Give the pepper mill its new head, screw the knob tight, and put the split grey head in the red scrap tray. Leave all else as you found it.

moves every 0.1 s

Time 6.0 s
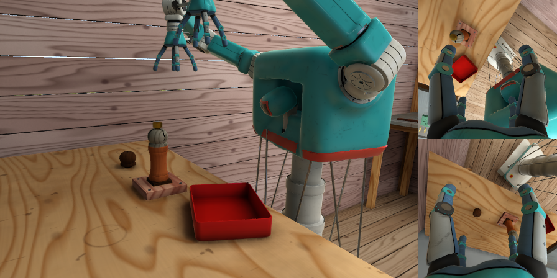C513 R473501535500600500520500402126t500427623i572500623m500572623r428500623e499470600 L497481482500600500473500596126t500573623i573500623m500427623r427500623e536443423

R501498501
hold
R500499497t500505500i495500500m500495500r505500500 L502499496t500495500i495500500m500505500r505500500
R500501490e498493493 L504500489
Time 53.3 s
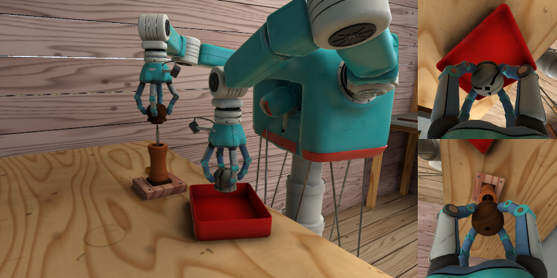C513 R469529459500600500400500502050t500469623i532500623m500533623r468500623e483485529 L514560417500600499473501596050t500533623i533500623m500469623r469500623e549477361

R501504501 Li475498491r522498492
R501504501500500500500 Li475498491r522498492
R501504500 Li475498491r522498492
R501504500 Li475498491r522498492
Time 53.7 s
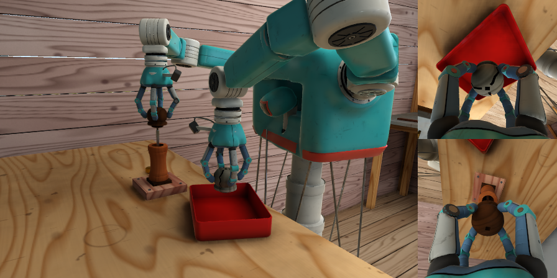C513 R469531459500600500400500501050t500469623i532500623m500533623r468500623e483486529 L514560417500600499473501596050t500533623i533500623m500469623r469500623e549477361

R501504500 Li475498491r522498492
Li475498491r522498492
Li475498491r522498492
Li475498491r522498492
Li475498490r522498491
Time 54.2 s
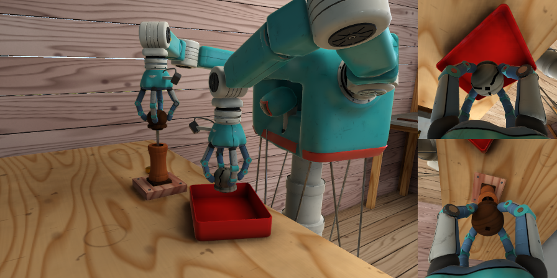C513 R469533459500600500400500501050t500469623i532500623m500533623r468500623e483487530 L514560417500600499473501596050t500533623i533500623m500469623r469500623e549477361

R501499500 Li475498490r522498491
R501503500 Li475498490r522498491
R501509501 Li475498491r522498492
R501515501 Li475498491r522498492
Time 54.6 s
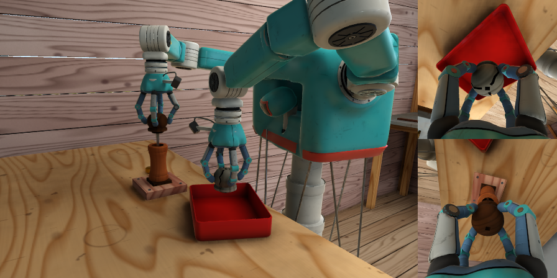C513 R469536459500600500400500501050t500469623i532500623m500533623r468500623e483488530 L514560417500600499473501596050t500533623i533500623m500469623r469500623e549477361

R501518501 Li475498490r522498491
R501519500 Li475498490r522498491
R500517500 Li475498490r522498491
R501512501 Li475498491r522498492
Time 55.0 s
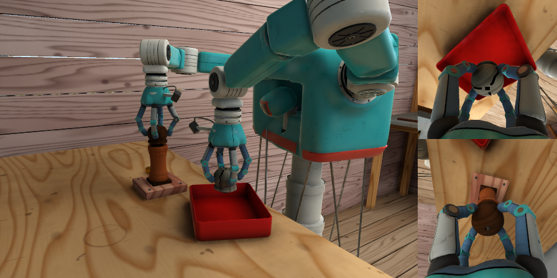C513 R469544459500600500400500501050t500469623i532500623m500532623r468500623e482493530 L514560417500600499473501596050t500533623i533500623m500469623r469500623e549477361

R501506501 Li475498491r522498492
R501502501 Li475498490r522498491
Li475497490r522497491
Li475497491r522497492
R500499500 Li475497491r522497492
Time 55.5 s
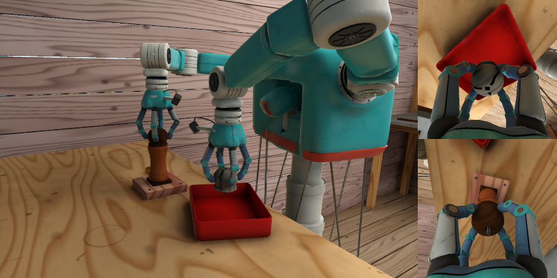C513 R469546459500600500400500501050t500469623i532500623m500532623r468500623e482494530 L514560417500600499473501596050t500533623i533500623m500469623r469500623e549477361

Li475497491r522497492
Rt500514495i480501493m500480492r520501493 Lt500482493i475497490r522497491
Rt500506498i491500498m500491498r509500498 Li475497490r522497491
R501499501500499500500t500499500i501500500m500501500r499500500 Li475497491r522497492
Rt500498500i502500500m500502500r498500500 Li475497491r522497492
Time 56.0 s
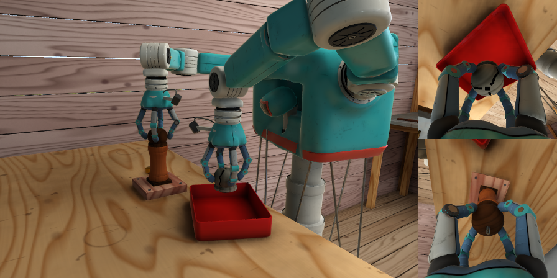C513 R469546459500600500400500501053t500468623i534500623m500534623r467500623e482494530 L514560417500600499473501596050t500533623i533500623m500469623r469500623e549477361

R501498501500499500500t500497500i503500500m500503500r497500500 Li475497491r522497492
R501492500t500496500i503500500m500504500r496500500 Li475497491r522497492
R501484500t500490500i509500500m500509500r491500500 Li475497491r522497492
R501472500m500507500 Li475497491r522497492
